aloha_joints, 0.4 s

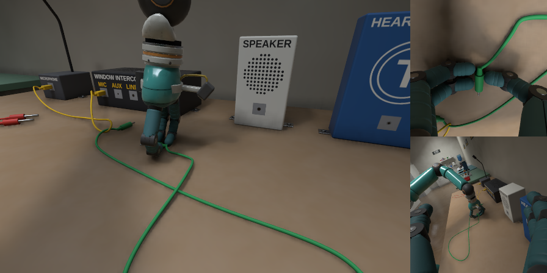R joints 51 50 21 103 -59 80 -108, 482 -215 343, 19 98 -7, 94 -20 -29, 126, tips 0 -75 146, 12 74 147, -12 74 147. L joints 117 67 -112 111 95 -65 79, 457 239 0, -4 11 -99, -96 -27 1, 11, tips 0 15 129, 12 -12 130, -12 -13 130. Torso joints 423. Base. Head 23 24. Camera 187 36 170, 84 35 -41, 39 -92 0
[2.046, 1.176, -1.954, 1.930, 1.656, -1.135, 1.380, 0.09, 0.000, 0.015, 0.129, 0.012, -0.012, 0.130, -0.012, -0.013, 0.130, 0.890, 0.874, 0.369, 1.804, -1.034, 1.395, -1.887, 1.00, 0.000, -0.075, 0.146, 0.012, 0.074, 0.147, -0.012, 0.074, 0.147, 0.423, 0.000, 0.000, 0.000, 0.399, 0.419]

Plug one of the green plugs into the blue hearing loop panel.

[2.044, 1.174, -1.956, 1.930, 1.655, -1.134, 1.380, 0.00, 0.000, 0.007, 0.125, 0.012, -0.006, 0.127, -0.012, -0.005, 0.127, 0.892, 0.874, 0.369, 1.804, -1.034, 1.395, -1.886, 1.00, 0.000, -0.075, 0.146, 0.012, 0.074, 0.147, -0.012, 0.074, 0.147, 0.423, 0.000, 0.000, 0.000, 0.399, 0.419]
